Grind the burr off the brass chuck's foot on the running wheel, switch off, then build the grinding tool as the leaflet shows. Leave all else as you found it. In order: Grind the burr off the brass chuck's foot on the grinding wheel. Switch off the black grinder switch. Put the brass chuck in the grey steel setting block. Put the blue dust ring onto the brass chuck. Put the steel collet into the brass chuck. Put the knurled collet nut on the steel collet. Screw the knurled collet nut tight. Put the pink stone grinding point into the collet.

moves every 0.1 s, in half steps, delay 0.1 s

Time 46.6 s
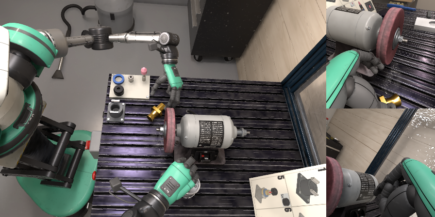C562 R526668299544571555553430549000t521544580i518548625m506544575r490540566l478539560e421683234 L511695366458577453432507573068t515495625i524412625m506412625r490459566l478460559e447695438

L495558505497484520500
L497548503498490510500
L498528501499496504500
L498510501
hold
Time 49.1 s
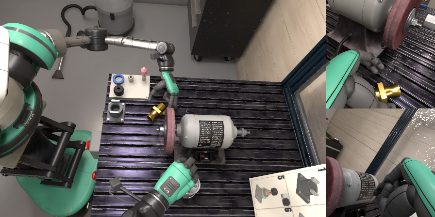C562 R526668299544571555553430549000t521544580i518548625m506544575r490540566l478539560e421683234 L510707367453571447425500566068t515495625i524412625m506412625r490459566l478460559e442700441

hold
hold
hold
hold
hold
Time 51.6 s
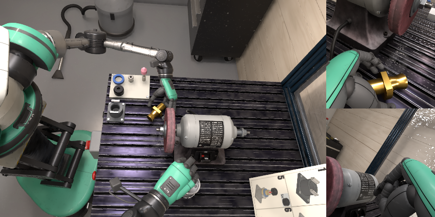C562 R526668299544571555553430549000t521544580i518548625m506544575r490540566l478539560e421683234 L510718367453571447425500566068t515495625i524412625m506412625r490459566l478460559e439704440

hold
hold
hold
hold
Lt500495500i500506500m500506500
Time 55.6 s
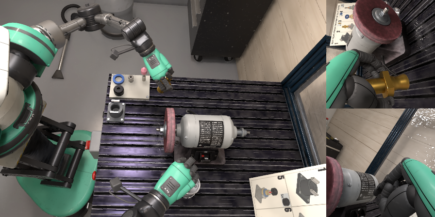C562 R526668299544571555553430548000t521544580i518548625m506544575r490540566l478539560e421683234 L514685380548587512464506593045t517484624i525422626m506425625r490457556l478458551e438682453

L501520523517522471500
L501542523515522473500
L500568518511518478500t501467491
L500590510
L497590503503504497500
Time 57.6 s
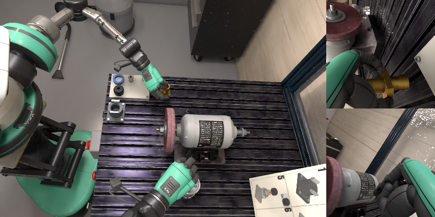C562 R526668299544571555553430549000t521544580i518548625m506544575r490540566l478539560e421683234 L516708386568572512483500598045t515484624i525422626m507425625r490457556l478458551e422677463

hold
hold
hold
hold
hold
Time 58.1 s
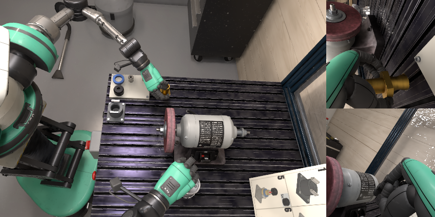C562 R526668299544571555553430549000t521544580i518548625m506544575r490540566l478539560e421683234 L516708386568572512483500598045t515484624i525422626m507425625r490457556l478458551e422677463

hold
hold
hold
hold
hold
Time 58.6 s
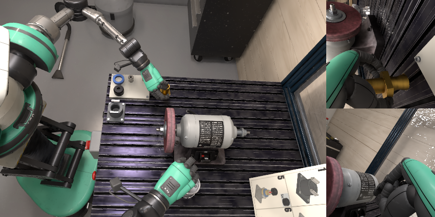C562 R526668299544571555553430549000t521544580i518548625m506544575r490540566l478539560e421683234 L516708386568572512483500598045t515484624i525422626m507425625r490457556l478458551e422677463

hold
hold
hold
hold
hold
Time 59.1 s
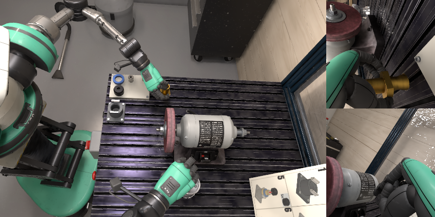C562 R526668299544571555553430549000t521544580i518548625m506544575r490540566l478539560e421683234 L516708386568572512483500598045t515484624i525422626m507425625r490457556l478458551e422677463

hold
hold
hold
hold
hold
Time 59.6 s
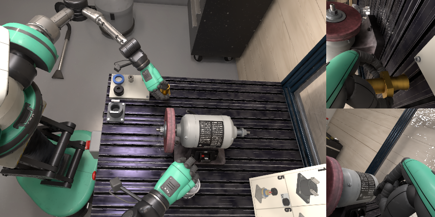C562 R526668299544571555553430549000t521544580i518548625m506544575r490540566l478539560e421683234 L516708386568572512483500598045t515484624i525422626m507425625r490457556l478458551e422677463

hold
hold
hold
hold
hold
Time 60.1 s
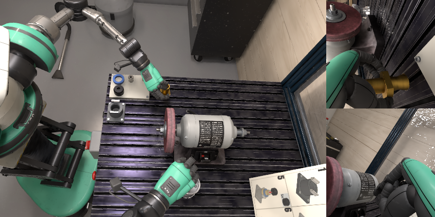C562 R526668299544571555553430549000t521544580i518548625m506544575r490540566l478539560e421683234 L516708386568572512483500598045t515484624i525422626m507425625r490457556l478458551e422677463

hold
hold
hold
hold
hold
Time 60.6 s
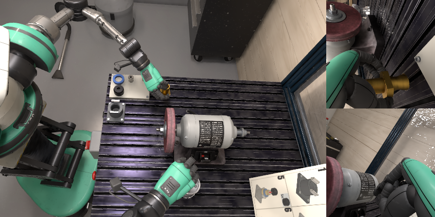C562 R526668299544571555553430549000t521544580i518548625m506544575r490540566l478539560e421683234 L516708386568572512483500598045t515484624i525422626m507425625r490457556l478458551e422677463

hold
hold
hold
hold
hold
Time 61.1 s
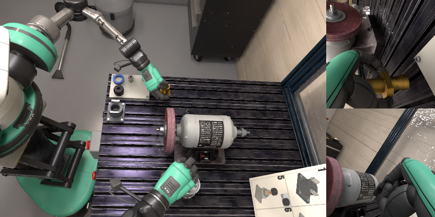C562 R526668299544571555553430549000t521544580i518548625m506544575r490540566l478539560e421683234 L516708386568572512483500598045t515484624i525422626m507425625r490457556l478458551e422677463

hold
hold
hold
hold
hold
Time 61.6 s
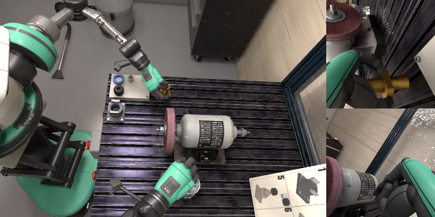C562 R526668299544571555553430549000t521544580i518548625m506544575r490540566l478539560e421683234 L516708386568572512483500598045t515484624i525422626m507425625r490457556l478458551e422677463

hold
hold
Lt503467491
hold
hold
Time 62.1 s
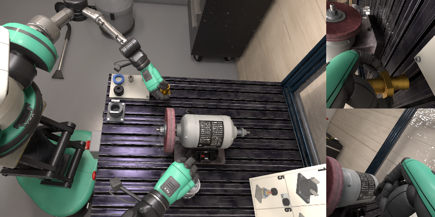C562 R526668299544571555553430549000t521544580i518548625m506544575r490540566l478539560e421683234 L516708386568572512483500598045t516484624i525422626m507425625r490457556l478458551e422677463

hold
hold
hold
hold
hold
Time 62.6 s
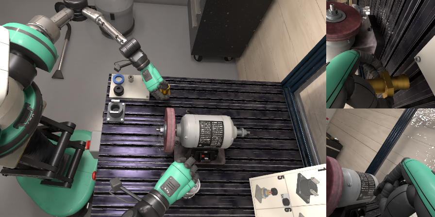C562 R526668299544571555553430549000t521544580i518548625m506544575r490540566l478539560e421683234 L516708386568572512483500598045t516484624i525422626m507425625r490457556l478458551e422677463

hold
hold
hold
hold
hold
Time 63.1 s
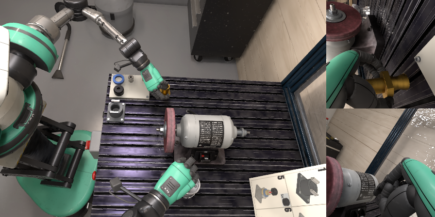C562 R526668299544571555553430549000t521544580i518548625m506544575r490540566l478539560e421683234 L516708386568572512483500598045t516484624i525422626m507425625r490457556l478458551e422677463

hold
hold
hold
L498496500499500498500
L498496500495500497500
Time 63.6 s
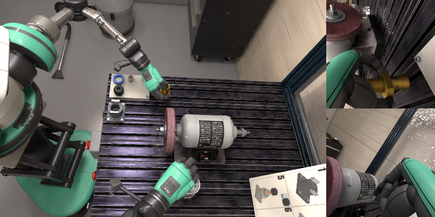C562 R526668299544571555553430549000t521544580i518548625m506544575r490540566l478539560e421683234 L516708386568572512483500598045t516484624i525422626m507425625r490457556l478458551e422677463

L498498500491500494500
L498498500491500494500
L498500501493500496500
L498502500
L498506500t501467491
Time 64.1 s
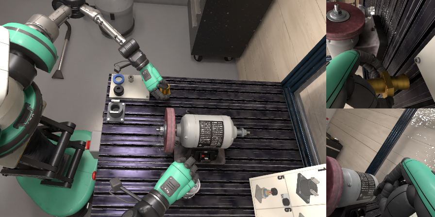C562 R526668299544571555553430549000t521544580i518548625m506544575r490540566l478539560e421683234 L516709386571570508483507598045t516484624i525422626m507425625r490457556l478458551e420674464

L498506500
L498506500
L498504500
L498506500
L498506500
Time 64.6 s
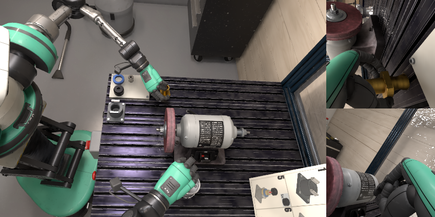C562 R526668299544571555553430549000t521544580i518548625m506544575r490540566l478539560e421683234 L516711385571570508483507598045t516484624i525422626m507425625r490457556l478458551e420675464

hold
L498496500500500500500
hold
hold
hold
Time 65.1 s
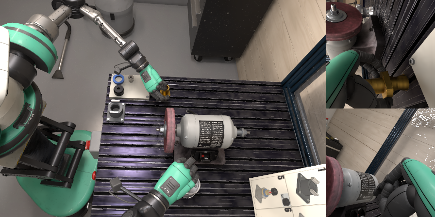C562 R526668299544571555553430548000t521544580i518548625m506544575r490540566l478539560e421683234 L516711385571570507483507598045t515484624i525422626m506425625r490457556l478458551e420675464

hold
hold
hold
Lt503469492
L500498502t501485498i498510499m500507498
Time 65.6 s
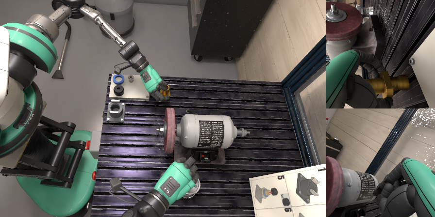C562 R526668299544571555553430549000t521544580i518548625m506544575r490540566l478539560e421683234 L516711385571570507483507598045t515484624i525422626m507425625r490457556l478458551e420675464

Lt499500500i500499500m500499500
Lt500501500
Lt500501500i500498500m500498500
Lt500501500i500498500m500497500
Lt500503500i500497500m500496500
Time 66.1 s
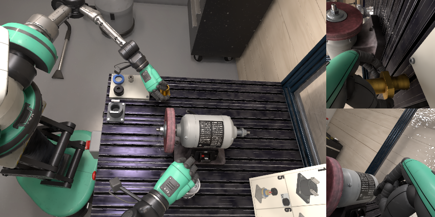C562 R526668299544571555553430549000t521544580i518548625m506544575r490540566l478539560e421683234 L516711386571570507483507598049t515486624i525420626m507424625r490457556l478458551e419674464

Lt500509500i499492500m500491500r500502503l500501501
Lt500510500i499490500m500489500r500502506l501502505
Lt500507500i499494500r500501505l501501504
Lt500502500i499499500m500496500r500500503l501501503
Lr500500502l501502503
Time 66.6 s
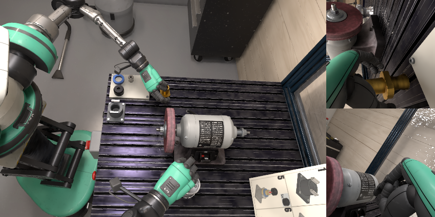C562 R526668299544571555553430548000t521544580i518548625m506544575r490540566l478539560e421683234 L516711386571570507483507598069t515496625i524410626m507412625r490459561l478460555e419674464

Lr500500502l501502503
L500484500r500500502
L500460500r500500502
L500430500501498502500r500500502l500499501
L500410498499496504500r500500502
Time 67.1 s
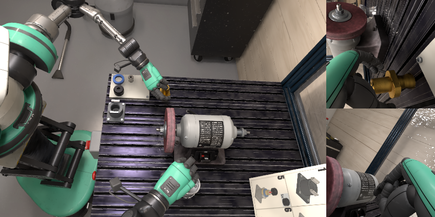C562 R526668299544571555553430549000t521544580i518548625m506544575r490540566l478539560e421683234 L516706386571570508483507598068t515495625i523412626m507412625r490459564l479462558e420674464

L503420497498488508500
L504454499494480515500l500500501
L504484499493474521500l500500501
L504494499491470522500
L505498497493470523500
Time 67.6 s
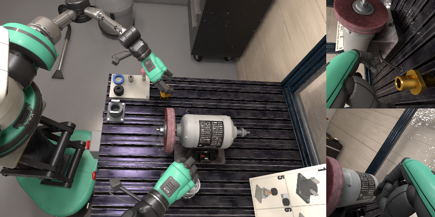C562 R526668299544571555553430549000t521544580i518548625m506544575r490540566l478539560e421683234 L517694386561578514468508594068t515495625i523412626m507412625r490459566l479461559e425678461

L505498497493470523500
L504498499493472523500
L504498499491472521500
L506498501489470520500
L504500501487470520500
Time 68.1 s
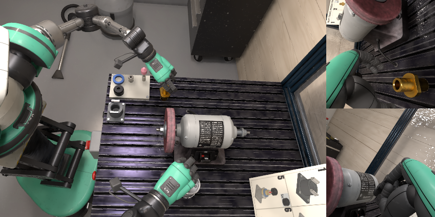C562 R526668299544571555553430549000t521544580i518548625m506544575r490540566l478539560e421683234 L517694385540589521444506583068t515495625i523412626m507412625r490459566l479461559e434684455

L504498501487470520500
L504498501485472519500
L504498501484472517500
L503500503484472517500
L501500502484472517500
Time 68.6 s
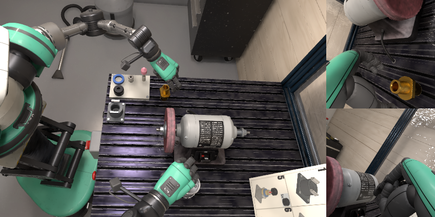C562 R526668299544571555553430548000t521544580i518548625m506544575r490540566l478539560e421683234 L517694386519597516424504565068t515495625i523412626m507412625r490459566l479461559e440686450

L501500502482470516500
L502500500482472514500
L503500503485474513500
L503500503487478511500
L501500502490484508500
